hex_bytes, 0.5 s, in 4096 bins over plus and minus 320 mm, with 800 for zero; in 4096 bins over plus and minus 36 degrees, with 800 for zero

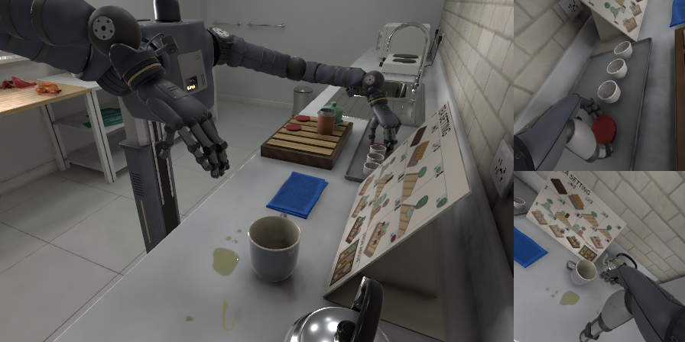R -109 240 481, 0 100 0, 92 0 -40, 96, tips 15 -12 123, 21 106 124, 4 106 125, -13 107 122, -28 104 102. L 428 445 1003, 0 100 0, -35 0 94, 52, tips 15 -12 124, 23 -79 125, 6 -79 125, -10 -40 62, -21 -39 56. Base. Camera 1364, 0 48 88, 100 0 0

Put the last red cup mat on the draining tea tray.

8008008008008008000008008008008008008008008008008008008008008008008E18445B18027FD8649DA8008008008008008008008008008017FE7ED7FA7F97EB800800800
